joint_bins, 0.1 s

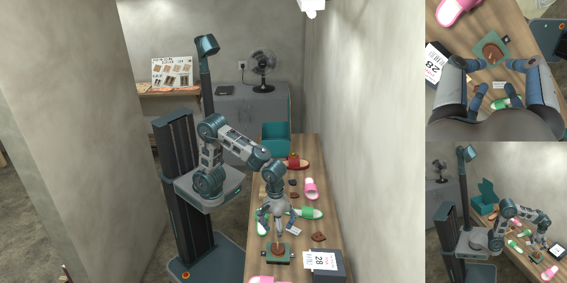R joints 31 -41 4 116 0 57 -126, 530 -25 128, 4 1 -100, -72 69 -2, 61, tips 0 -40 158, 40 0 158, 0 40 157, -40 0 157. Torso joints 582. Base. Camera 1125 -752 1073, -69 53 -50, 65 75 -11

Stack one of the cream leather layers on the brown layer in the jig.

126 116 112 143 125 122 124 96 128 128 128 128 128 128 128 128 128 128 128 128 128 128 128 128
